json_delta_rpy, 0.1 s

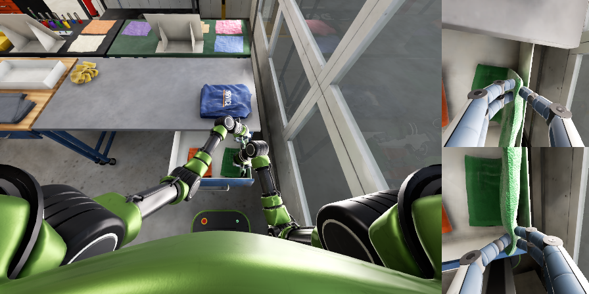R 412 -127 825, 6 -19 -98, -1 -98 19, 3, tips 0 -14 145, 12 7 146, -12 7 146. L 584 -130 825, 15 -20 -97, 0 -98 20, 4, tips 0 14 145, 12 -8 147, -12 -7 147. Base. Head 0 62. Camera 98 -1 1644, 47 0 -88, 0 -100 0

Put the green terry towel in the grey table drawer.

{"right": {"position": {"x": 0.1, "y": 0.4, "z": -7.3}, "rotation": {"roll": -0.9, "pitch": 0.3, "yaw": 0.0}, "grip": 0.00}, "left": {"position": {"x": -0.1, "y": 0.1, "z": -7.5}, "rotation": {"roll": -0.8, "pitch": -0.1, "yaw": -0.2}, "grip": 0.00}}
